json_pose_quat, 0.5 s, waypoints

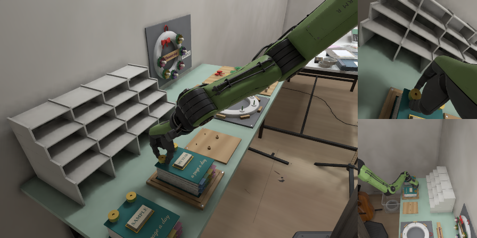R 429 -540 80, 5 -2 -100, 7 -100 3, 10, tips 14 28 124, 16 64 125, 7 44 66, -10 41 59. Base. Camera 719 -131 518, -56 -64 -53, -73 68 -5
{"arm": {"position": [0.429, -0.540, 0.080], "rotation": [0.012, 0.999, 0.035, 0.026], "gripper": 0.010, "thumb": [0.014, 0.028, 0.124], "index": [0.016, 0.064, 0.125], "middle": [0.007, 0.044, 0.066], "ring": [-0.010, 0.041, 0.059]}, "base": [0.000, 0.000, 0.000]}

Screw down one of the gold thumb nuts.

{"arm": {"position": [0.429, -0.539, 0.080], "rotation": [-0.015, 0.906, -0.418, 0.066], "gripper": 0.000, "thumb": [0.016, 0.037, 0.122], "index": [0.017, 0.055, 0.123], "middle": [0.007, 0.045, 0.066], "ring": [-0.010, 0.042, 0.058]}}
